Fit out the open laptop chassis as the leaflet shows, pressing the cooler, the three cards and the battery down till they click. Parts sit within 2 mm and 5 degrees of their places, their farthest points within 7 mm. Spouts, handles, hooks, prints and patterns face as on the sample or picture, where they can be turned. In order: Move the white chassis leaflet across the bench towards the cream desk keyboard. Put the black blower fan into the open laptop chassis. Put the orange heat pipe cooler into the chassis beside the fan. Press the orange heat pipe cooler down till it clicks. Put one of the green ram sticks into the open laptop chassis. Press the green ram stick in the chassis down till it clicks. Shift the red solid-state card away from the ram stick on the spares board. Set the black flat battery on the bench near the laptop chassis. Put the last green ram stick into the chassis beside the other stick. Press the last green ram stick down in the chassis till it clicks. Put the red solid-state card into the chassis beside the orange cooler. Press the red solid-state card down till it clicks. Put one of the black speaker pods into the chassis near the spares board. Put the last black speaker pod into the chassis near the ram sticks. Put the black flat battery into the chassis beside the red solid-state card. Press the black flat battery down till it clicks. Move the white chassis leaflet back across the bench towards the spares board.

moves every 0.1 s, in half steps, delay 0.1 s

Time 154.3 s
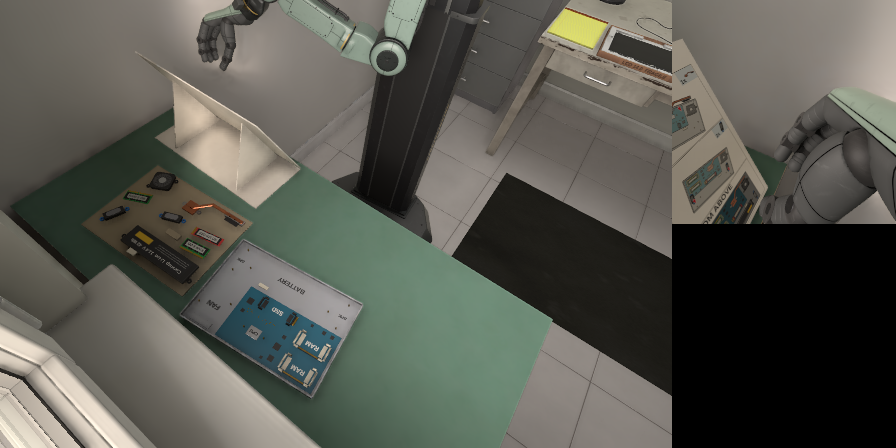C555 R426663495476590465415498553040t519527649i527586650m505585650r484586645e548638482

Re511462496
Re510462498
Re508464497
Re507470499
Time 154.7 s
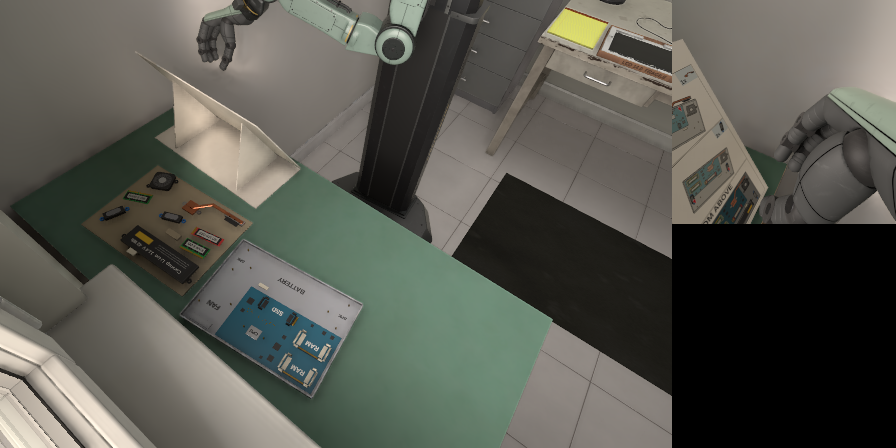C555 R426663495476590465415498553040t519527649i527586650m505585650r484586645e549631481

Re505478498
R500498500e503484499
R500496500e503488499
hold
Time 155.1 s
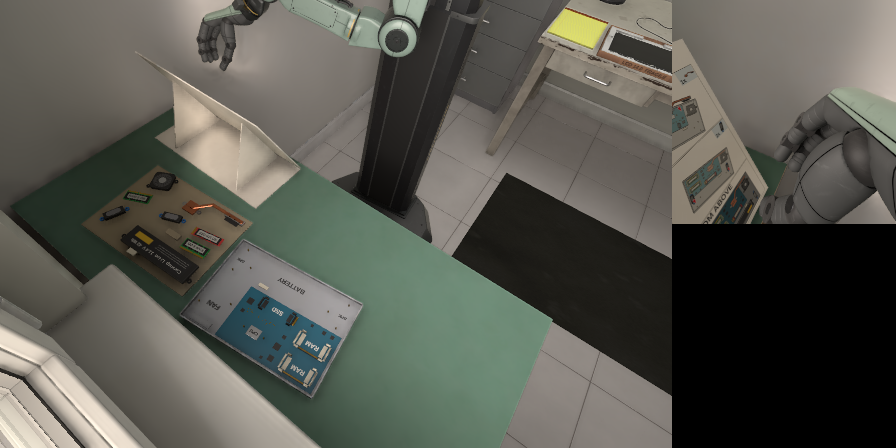C555 R426663495476590465415498553040t519527649i527586650m505585650r484586645e551625481

hold
hold
hold
R501492498501494498500
R499484497503488495500
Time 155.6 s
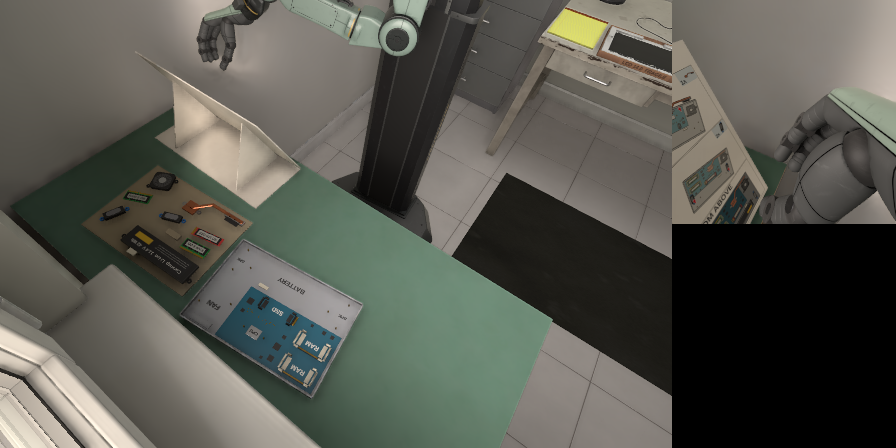C555 R427663495476591465415499553040t519527649i527586650m505585650r484586645e551625481

R498468495507478490500
R496452489509468486500
R492436485511458481500
R490424480515450478500
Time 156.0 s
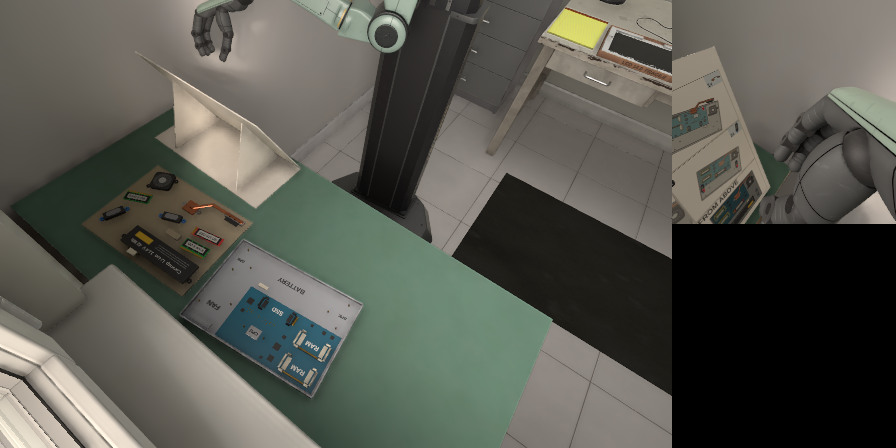C555 R427653493494594468405505531040t519527649i527586650m505585650r484586645e539624484

R486416473518446480500
R482414464523444480500
R479418452525444481500
R476426440526444484500
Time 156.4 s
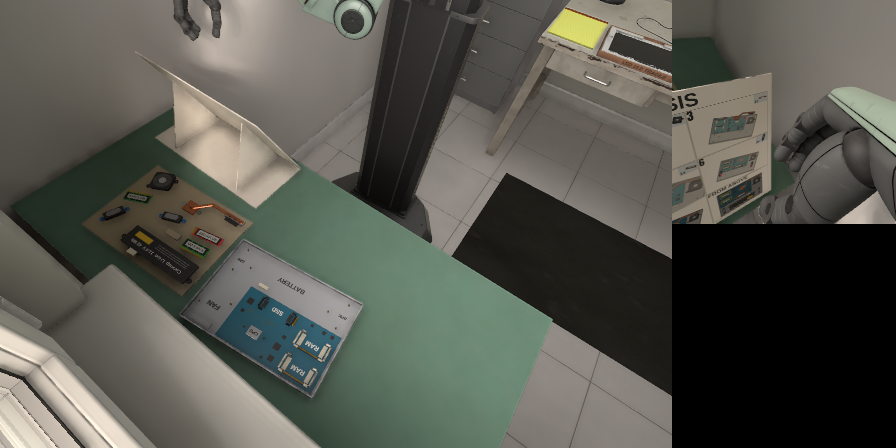C555 R424635486518597487402517492040t519527649i527586650m505585650r484586645e516617487

R477442427527446486500
R481454415528446489500
R486468409528448493500
R492480405529448496500
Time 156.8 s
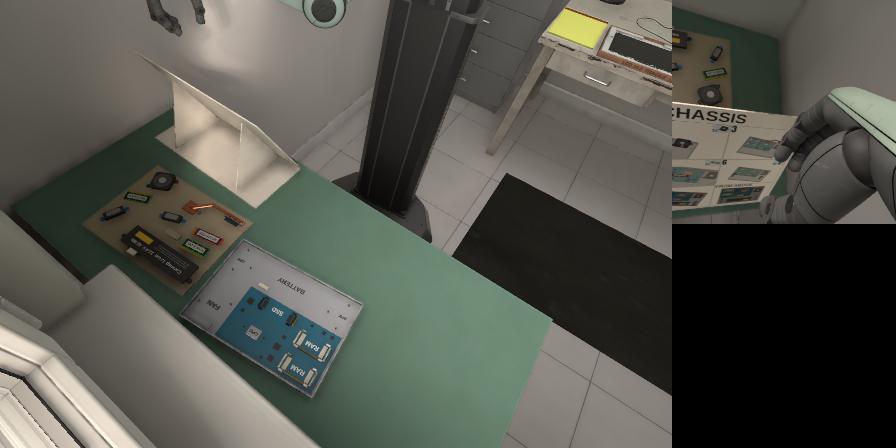C555 R420625470525595518415531458040t519527649i527586650m505585650r484586645e500609478

R502490403529450499500
R508496404530452503500
R517508406528452507500
R523516411526452510500
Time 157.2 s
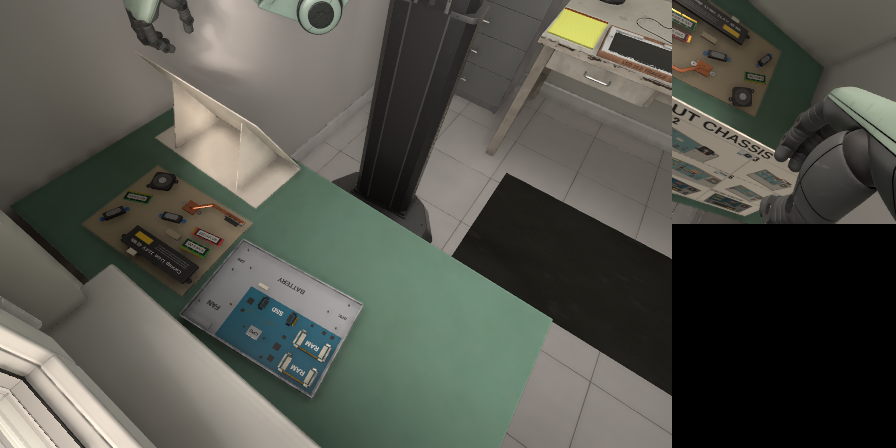C555 R421624449511587547434542437040t519527649i527586650m505585650r484586645e499607464

R528526423525454512500
R529536436521460512500
R521540457516468512500
R513538477511476510500
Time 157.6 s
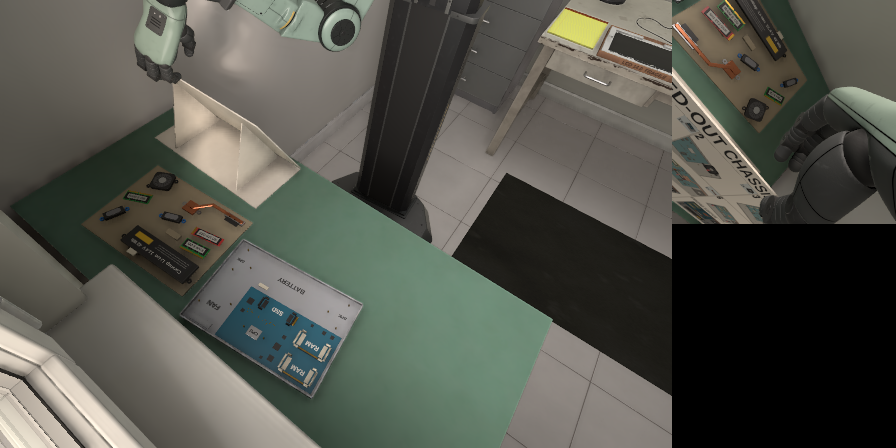C555 R425631436486578562451549428040t519527649i527586650m505585650r484586645e510612457

R506528492506484505500
R502516496503492504500
hold
R500502500
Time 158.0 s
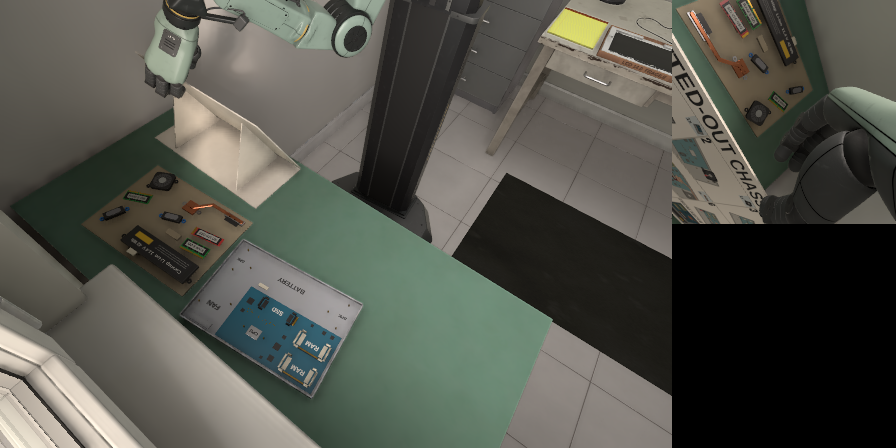C555 R426635434479575563456550426040t519527649i527586650m505585650r484586645e514614458

hold
hold
R501504503t500502500i500498500m500498500r500498500
R502510505t500505500i500495500m500495500r500495500
R505520509t500508500i500492500m500492500r500492500
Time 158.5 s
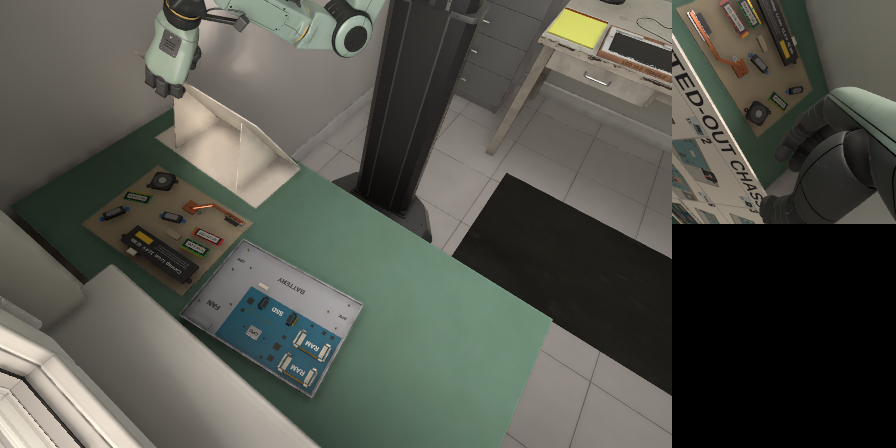C555 R426635435479575563455550426037t519528649i527584650m505584650r484585645e515614458

R506532512t500504500i500495500m500495500r500495500
R507544517t500504500i500495500m500495500r500495500
R509554522t500504500i500496500r500496500
R508548520m500497500
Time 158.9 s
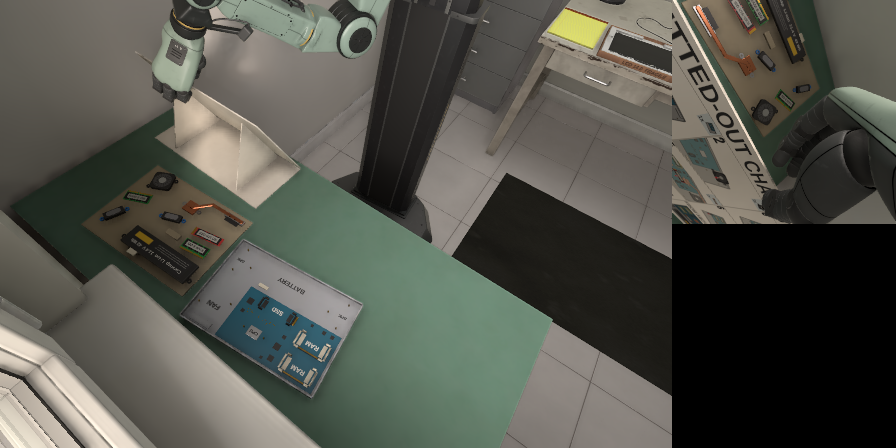C555 R427642437479575563455550426025t520533649i527578650m505577650r484578645e518616461

R508536515500500500500t500504499i500497499m500498499
R505522509t500501500i500499500m500499500
R502512505
R499504502i500501500
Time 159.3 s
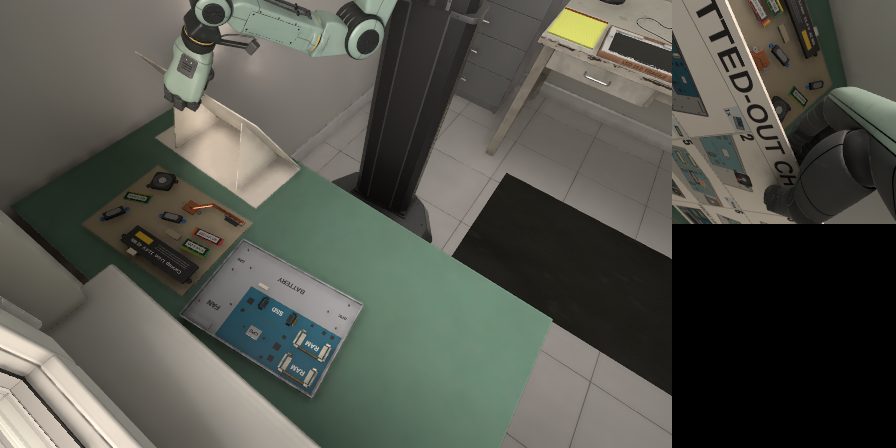C555 R429651441479575563455550426017t520538648i527574650m505574650r484575645e523619464

hold
hold
Rt500502500i500499500m500498500r500498500
Rt500505500i500497500m500495500r500495500
Rt500505500i500496500m500495500r500495500
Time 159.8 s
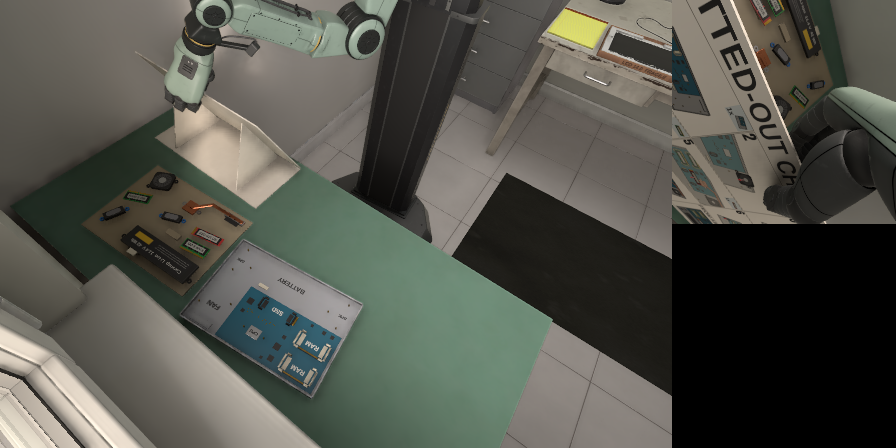C555 R428651441479575563455550426017t520538649i527574650m505574650r484575645e523619464

Rt500505500i500496500m500495500r500495500
Rt500505500i500496500m500495500r500495500
Rt500504500i500496500m500495500r500495500
Rt500499500i500496501m500495500r500495500
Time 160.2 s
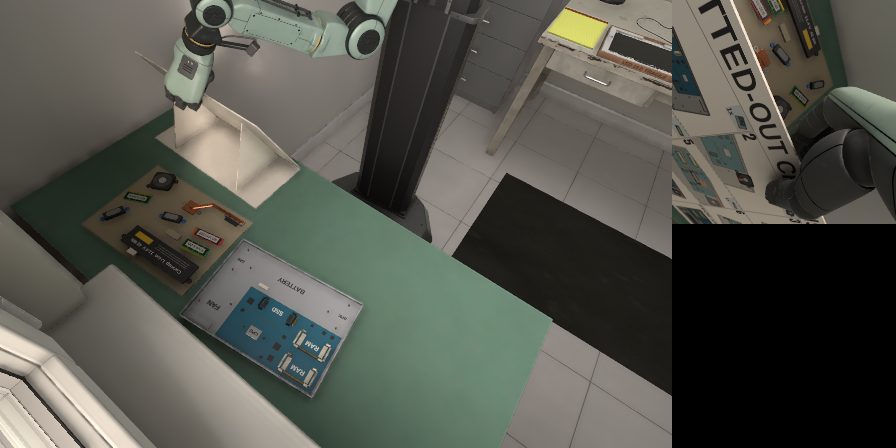C555 R428651441479575563455550426006t520543649i527570650m505567650r484568646e523619464

Ri500496501m500496500r500496500
R502500501i500494500
R510492511494500504500t500510498i500496498m500498499r500496500
R520482527489500508500t501520494i500492496m500496497r500496500
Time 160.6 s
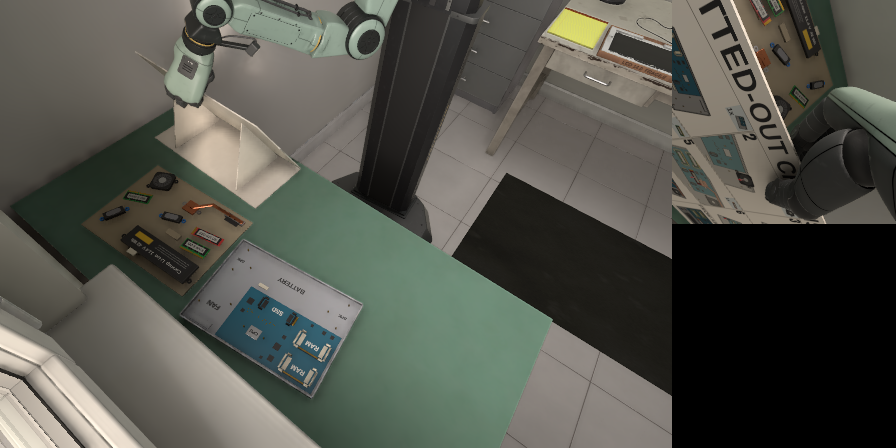C555 R429651441479575562455549425001t520543649i527564651m505563650r484563646e524619465

R529464541485500513500t503527490i499487494m500493496
R536450544480500515500i499485493m501492495r501495497
R534442532483500512500t502525490i499484493m501491496r501494497
R526444515492498507500r500496498
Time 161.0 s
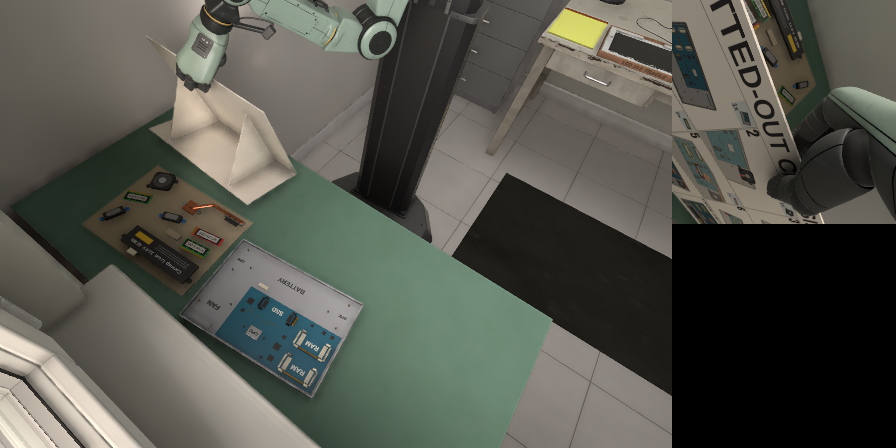C555 R435643449471581552451534420000t520547648i527565650m505562649r484559645e535623472

R525460494496496503500i499483493r500499500
R529476476500492500500
R538488463501488498500
R549494455500486500500
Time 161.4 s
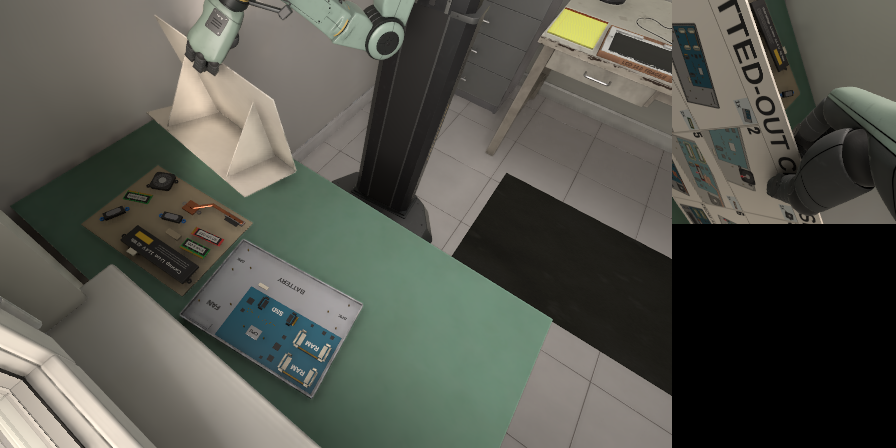C555 R441635447467581548455531416000t520548648i526565650m505561650r484558645e538623472

R557498450500484500500
R559500446500482500500
R560500445500482500500
R558498444500482500500
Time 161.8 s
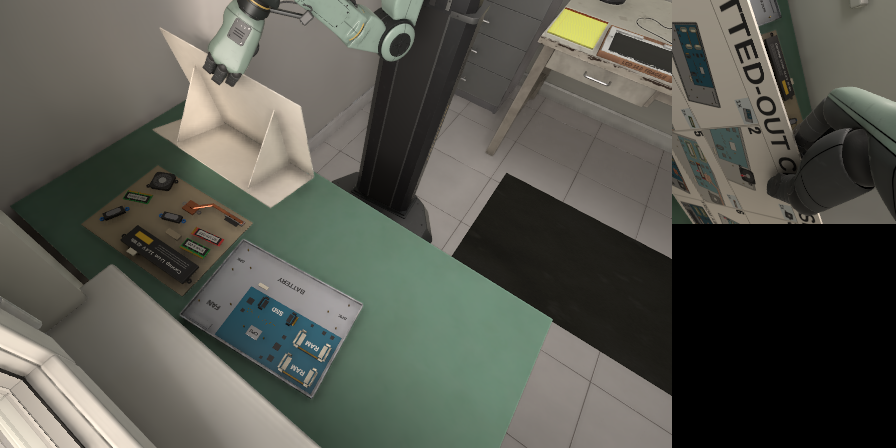C555 R452635436461581544465531412000t520548648i526565650m505562650r484558645e543624473

R560500445501482498500
R560500445499482497500
R559500446498482499500
R559498446498482499500
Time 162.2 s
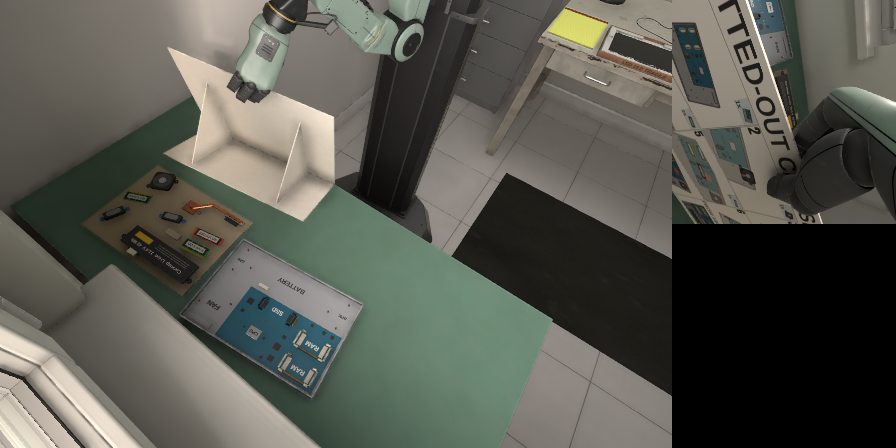C555 R467635422455581537479531407000t520548648i526565650m505562650r484558645e550625475

R560498445499482497500
R560500445501482498500
R557500445500482500500
R557500445498482499500
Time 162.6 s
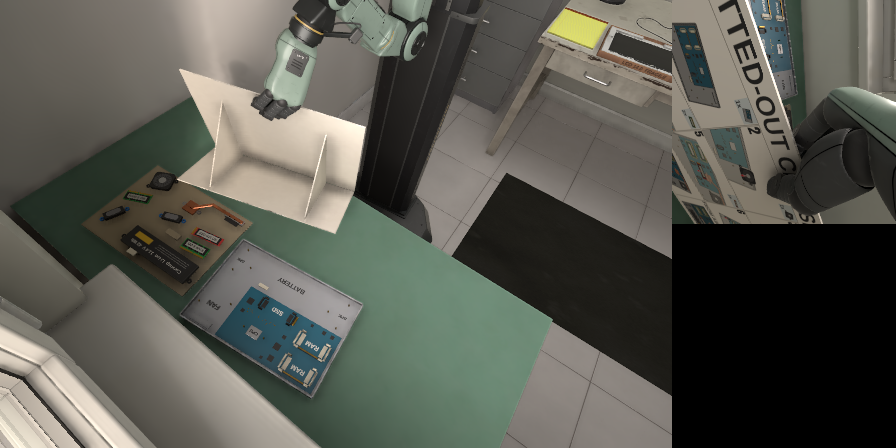C555 R480635409450581531492532405000t520548648i526565650m505562650r484558645e552625475

R560498445498482499500t500524490r500498499
R560498445498482499500
R557500445499482497500
R557500445501482498500
